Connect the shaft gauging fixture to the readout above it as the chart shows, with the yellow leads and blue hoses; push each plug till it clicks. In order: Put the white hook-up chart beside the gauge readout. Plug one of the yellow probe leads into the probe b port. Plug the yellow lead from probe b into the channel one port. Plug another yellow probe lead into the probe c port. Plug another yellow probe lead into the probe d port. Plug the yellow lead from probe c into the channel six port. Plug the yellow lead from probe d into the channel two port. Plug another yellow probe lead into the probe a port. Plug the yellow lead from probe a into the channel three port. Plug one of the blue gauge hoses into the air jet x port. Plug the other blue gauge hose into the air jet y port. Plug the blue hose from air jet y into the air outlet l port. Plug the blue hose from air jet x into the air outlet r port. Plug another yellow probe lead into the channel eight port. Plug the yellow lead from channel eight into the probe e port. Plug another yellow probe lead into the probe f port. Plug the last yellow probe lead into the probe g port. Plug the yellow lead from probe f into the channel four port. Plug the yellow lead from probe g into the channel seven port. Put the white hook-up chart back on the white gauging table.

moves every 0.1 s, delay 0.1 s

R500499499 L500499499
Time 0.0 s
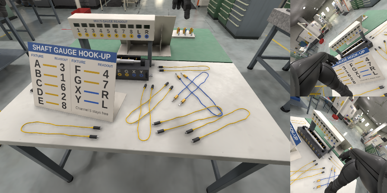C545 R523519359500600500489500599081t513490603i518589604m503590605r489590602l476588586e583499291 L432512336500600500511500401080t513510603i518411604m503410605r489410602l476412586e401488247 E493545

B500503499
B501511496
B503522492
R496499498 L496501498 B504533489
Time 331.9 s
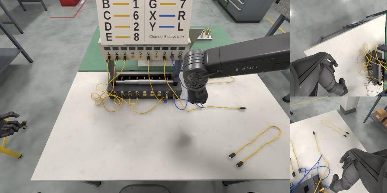C552 R549604337505576565549554432023t513515590i513564591m505537563r492534556l482533550e591524300 L389606312592516536517401499023t514485591i514436592m506463562r492466555l482467550e370545227 E500553

R511539471486522493500e467499518
R510541475487521494500e474511517
R508539479489518496500
R507535483490515497500
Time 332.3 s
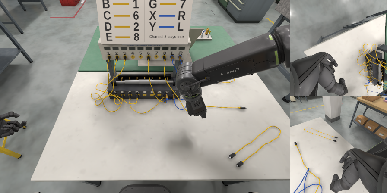C552 R553617328525583549535540415023t513515590i513564591m505537563r492534556l482533550e583526305 L389606312592516536517401499023t514485591i514436592m506463562r492466555l482467550e370546227 E500553

R505524488
R503513493496505499500
hold
hold
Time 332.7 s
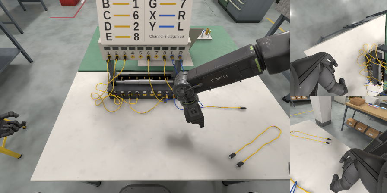C552 R554624324532586540526533409023t513515590i513564591m505537563r492534556l482533550e581530307 L389605311592516536517401499023t514485591i514436592m506463562r492466555l482467550e370545227 E500553

hold
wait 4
R501500500
hold
hold
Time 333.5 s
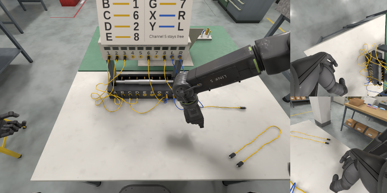C552 R554625324532586540526532409023t513515590i513564591m505537563r492534556l482533550e581531307 L389605312592516536517401499023t514485591i514436592m506463562r492466555l482467550e370546227 E500553

hold
hold
B501498500
B504491500
B509481500
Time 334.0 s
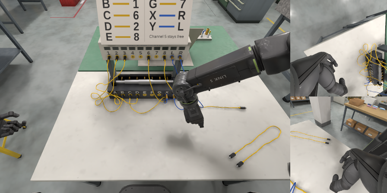C552 R554625324532586540526532409023t513515590i513564591m505537563r492534556l482533550e582531308 L389606312592516536517401499023t514485591i514436592m506463562r492466555l482467550e371546227 E500553

B515470500
B520461500
B524453500
B527447501
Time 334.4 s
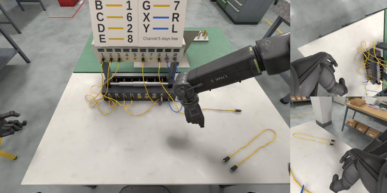C552 R555625325532586540526532409023t513515590i513564591m505537563r492534556l482533550e585531309 L390605312592516536517401499023t514485591i514436592m506463562r492466555l482467550e374546229 E500553

B529442501
B530439501
B531437500
B531437500
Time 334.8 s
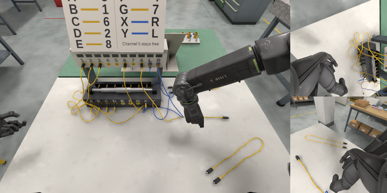C552 R554625324532586540526532409023t513515590i513564591m505537563r492534556l482533550e585531309 L389605312592516536517401499023t514485591i514436592m506463562r492466555l482467550e374545229 E500553

B530439500
B528444500
B525450500
B522457501
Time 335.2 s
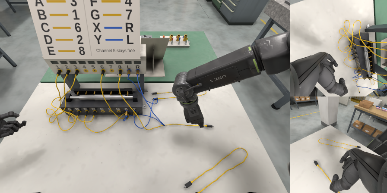C552 R553625324531586539526532409023t513515590i513564591m505537563r492534556l482533550e582530308 L388605311592516536517402499023t514485591i514436592m506463562r492466555l482467550e371545227 E500553

B517465501
B512475500
B507485500
hold
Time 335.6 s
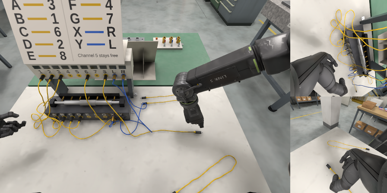C552 R553625324531586539526532409023t513515590i513564591m505537563r492534556l482533550e580530307 L388605311592516536517402499023t514485591i514436592m506463562r492466555l482467550e369545226 E500553

hold
hold
hold
hold
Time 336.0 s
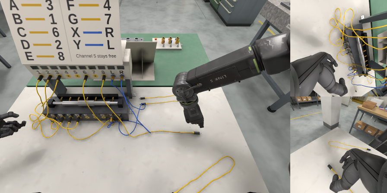C552 R554624324532586540526532409023t513515590i513564591m505537563r492534556l482533550e582531308 L389606312592516536517401499023t514485591i514436592m506463562r492466555l482467550e370546227 E500553

hold
hold
hold
R500499498
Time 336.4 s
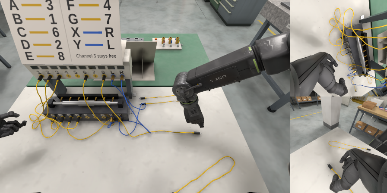C552 R554625324532586540526532409023t513515590i513564591m505537563r492534556l482533550e581531307 L389605312592516536517401499023t514485591i514436592m506463562r492466555l482467550e370545227 E500553

hold
hold
hold
R502510496498504500500
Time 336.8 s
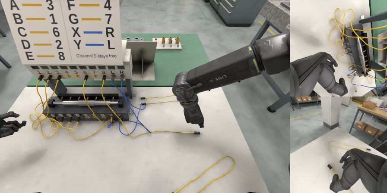C552 R554625324532586540526532409023t513515590i513564591m505537563r492534556l482533550e581531307 L389605312592516536517401499023t514485591i514436592m506463562r492466555l482467550e370546227 E500553

R502521493495508499500
R501537491492513499500
R500548491489516498500
R498557493488517499500
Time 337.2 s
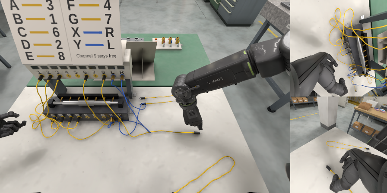C552 R554632322536588532518527405023t513515590i513564591m505537563r492534556l482533550e579539310 L389605312592516536517401499023t514485591i514436592m506463562r492466555l482467550e370546227 E500553

R497560495488517499500
R497556496492513500500
R498548497495509501500
R500532497
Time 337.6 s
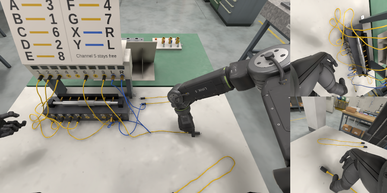C552 R553650320541590514501515401023t513515590i513564591m505537563r492534556l482533550e574555311 L389605311592516536517401499023t514485591i514436592m506463562r492466555l482467550e370545227 E500553

R501517498
hold
hold
hold
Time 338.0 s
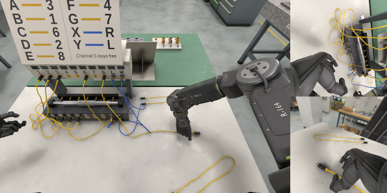C552 R553656320541591512498514401023t513515590i513564591m505537563r492534556l482533550e573559311 L389605312592516536517401499023t514485591i514436592m506463562r492466555l482467550e370545227 E500553

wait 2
R507503500t501504500i501495500
R514507501500501500500
R519514502500503500500
R521520502501505500500i500495500
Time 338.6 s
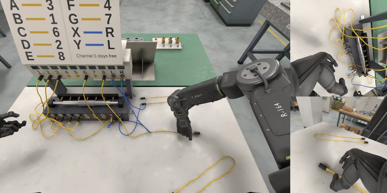C552 R555657320541591512498514401018t514518590i514560591m505537563r492534556l482533550e574560311 L389605312592516536517401499023t514485591i514436592m506463562r492466555l482467550e370545227 E500553

R516523501t500501500i500495500
R511523500t500502500
R505516500t500503500i500495500
R502509499t500504500i500495500
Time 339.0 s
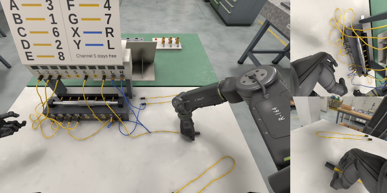C552 R560664321541590510494514401013t514520590i514555591m505537563r492534556l482533550e574566309 L389605312592516536517401499023t514485591i514436592m506463562r492466555l482467550e370545227 E500553

R501504499500500500500t500504500
Rt500504500i500497501
Rt500503500i500497501
Rt500503500i500497502
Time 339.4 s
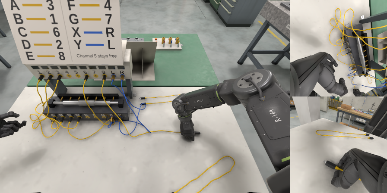C552 R560666321541590510494514401006t514525590i515550590m505537563r492534556l482533550e574566310 L389605312592516536517401499023t514485591i514436592m506463562r492466555l482467550e370546228 E500553

Rt500503500i500497502
Rt500503500i500497502
Rt500504500i500497501
R502500500t500504500i500497501
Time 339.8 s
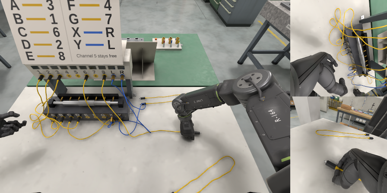C552 R560666321541591510494514401001t514528590i516545591m505537563r492534556l482533550e574566310 L389605312592516536517401499023t514485591i514436592m506463562r492466555l482467550e370546227 E500553

R502494500t500502499i500499500
R502487500t501508496i501494497m500500498r500500498l500500499
R501480500t502513493i502489493m500500497l500500498
R500478499t502510495i502491495r500500497l501500498
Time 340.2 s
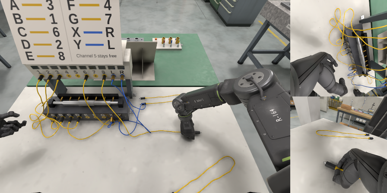C552 R560664321541590510494514401000t514530590i516544591m505537562r492534555l482533549e575564309 L389605312592516536517401499023t514485591i514436592m506463562r492466555l482467550e370545227 E500553

R500482499t501506497i501495497m500500497l501500498
Rm500500497r500500498l501501498
R501496499r500500498l500500498
Rm500500497r500500498l500500498
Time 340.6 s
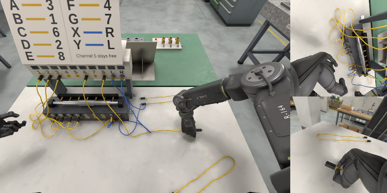C552 R560659321541590510494514401000t514530590i516544591m506537558r492533552l483534547e577561310 L389605312592516536517401499023t514485591i514436592m506463562r492466555l482467550e370546227 E500553

hold
Rm500500498r500500498l500500498
Rm500500498r500500498
hold
hold
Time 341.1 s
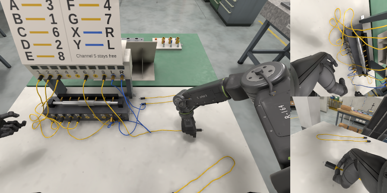C552 R560659321541590510494514401000t514530590i516544591m506537554r492533549l482533544e577561310 L389605312592516536517401499023t514485591i514436592m506463562r492466555l482467550e370545227 E500553

R501487499m500501498r500501499l500501499e502488501
R500473499501499500500e505478502
R498455500502495500500e509461501
R495443500504491501500t501507497i501494497r500501499l500501499
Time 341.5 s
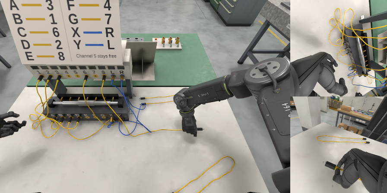C552 R560652321541590512495515401000t514530590i516544591m506538553r492534548l482534543e578555310 L389605311592516536517401499023t514485591i514436592m506463562r492466555l482467550e370545227 E500553

R490434501506485502500t501508496i501493496
R485431502508481503500t502510495i502491495
R480434503509479504500t502511494i502490494r499501499
R477440505509479504500t502512493i502489493
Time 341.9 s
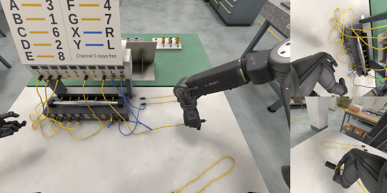C552 R555632323535590526512523403000t514530590i516544591m506538552r492535547l482535543e582538308 L389605312592516536517401499023t514485591i514436592m506463562r492466555l482467550e370546227 E500553

R477451505507481504500t502514492i503488492e492458495
R480463505506484503500r500501500e487462496
R486477503504489502500t502514493e486473498
Rt502510495i502492495e491485499
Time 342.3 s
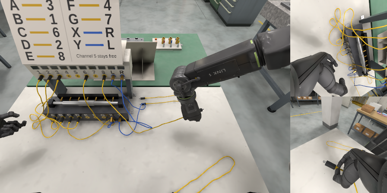C552 R548618325525589538529531409000t514530590i516543591m506538552r491536547l482535543e579526307 L389605312592516536517401499023t514485591i514436592m506463562r492466555l482467550e370546227 E500553

R498495500t501506497i501495497
hold
Ri501494497
hold
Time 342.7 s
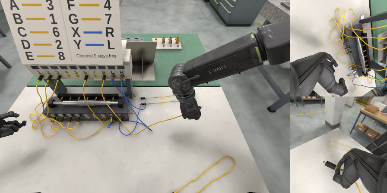C552 R547617325524589539531532410000t514530590i516544591m506538552r491536547l482535543e578524307 L389605312592516536517401499023t514485591i514436592m506463562r492466555l482467550e370545227 E500553

hold
hold
B498504500
B494512500
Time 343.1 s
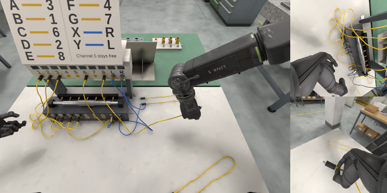C552 R547617325524589539531531410000t514530590i516544591m506538552r491536547l482535543e578524307 L389605311592516536517401499023t514485591i514436592m506463562r492466555l482467550e369545227 E500553

B489522500
R497498497500500500500 B484531499
B480540499
B476547499
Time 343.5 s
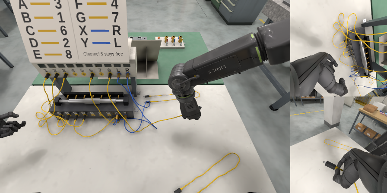C552 R547617325524589539531531410000t514530590i516544591m506538552r491536547l482535543e577524306 L388605311592516536517402499023t514485591i514436592m506463562r492466555l482467550e369545226 E500553

B474553500
B471558499
B470561499
B469562499
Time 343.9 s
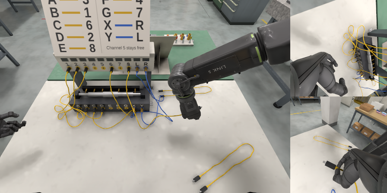C552 R547617325524589539531531410000t514530590i516544591m506538552r491536547l482535543e578524306 L389605311592516536517401499023t514485591i514436592m506463562r492466555l482467550e370545226 E500553

B470561499
B470559499
B472556499
B474551500
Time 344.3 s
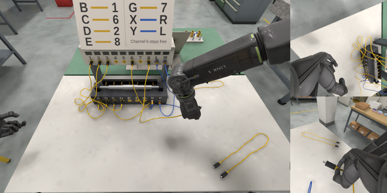C552 R548617325524589539531531410000t514530590i516544591m506538552r491536547l482535543e579524307 L389606312592516536517401499023t514485591i514436592m506463562r492466555l482467550e371546227 E500553

B478545500
B482537499
B486528499
B490518500
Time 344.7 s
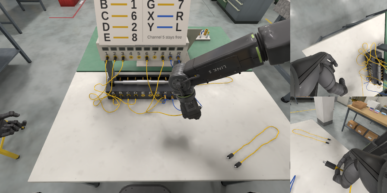C552 R548617325525589539531531410000t514530590i516544591m506538552r491536547l482535543e580524307 L390606312592515536517401499023t514485591i514436592m506463562r492466555l482467550e371546228 E500553

B495509500
hold
hold
hold
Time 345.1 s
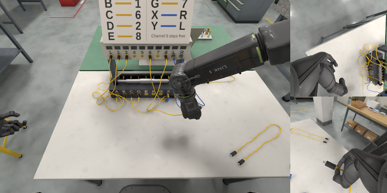C552 R548617325524589539531531410000t514530590i516544591m506538552r491536547l482535543e578524307 L389605312592516536517402499023t514485591i514436592m506463562r492466555l482467550e370545227 E500553

hold
hold
R500499498
hold
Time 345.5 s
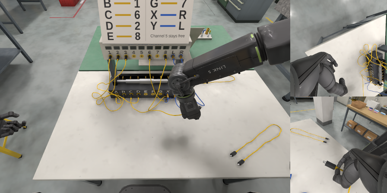C552 R547617325524589539531531410000t514530590i516544591m506538552r491536547l482535543e578524307 L389606312592516536517401499023t514485591i514436592m506463562r492466555l482467550e370545227 E500553

hold
hold
hold
hold
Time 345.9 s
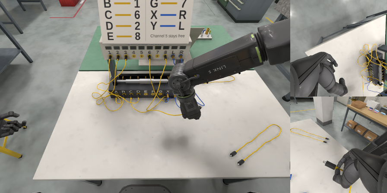C552 R547617325524589539531531410000t514530590i516544591m506538552r491536547l482535543e578524307 L389605312592516536517401499023t514485591i514436592m506463562r492466555l482467550e370545227 E500553

hold
hold
R495493501501496501500
R489487503503492503500
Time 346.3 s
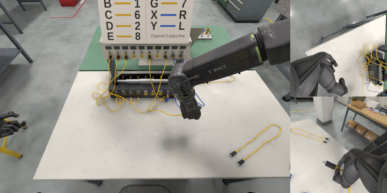C552 R547617325524589539531531410000t514530590i516544591m506538552r491536547l482535543e578524307 L389605312592516536517401499023t514485591i514436592m506463562r492466555l482467550e370546227 E500553

R480480506505487504500
R473478508506484506500
R468480510506481507500
R465483512506479508500
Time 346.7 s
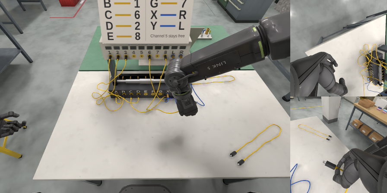C552 R539611328512587547543538418000t514530590i516544591m506538552r491536547l482535543e576520306 L389605312592516536517401499023t514485591i514436592m506463562r492466555l482467550e370545227 E500553

R464490514506478508500
R463496515506478509500
R462504516506478509500t501507497
R463511517505477510500t501509496i501492496
